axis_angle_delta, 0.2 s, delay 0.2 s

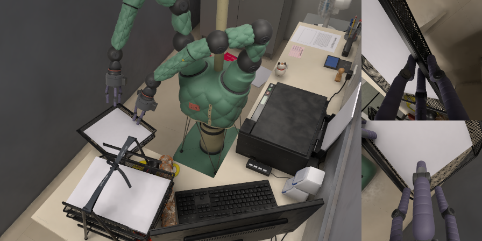R 436 -374 851, 45 10 -89, 88 -23 42, 54. L 442 -235 786, 40 -24 -89, -87 22 -45, 22. Camera 1233 501 1948, -57 -35 -75, -48 88 -4

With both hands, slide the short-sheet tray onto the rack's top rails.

right position: -4.1 0.4 -3.8; rotation: -0.56 -0.83 -0.06 6.3
left position: -0.1 0.0 0.1; rotation: 0.35 0.86 -0.37 0.4; gripper: 0.0
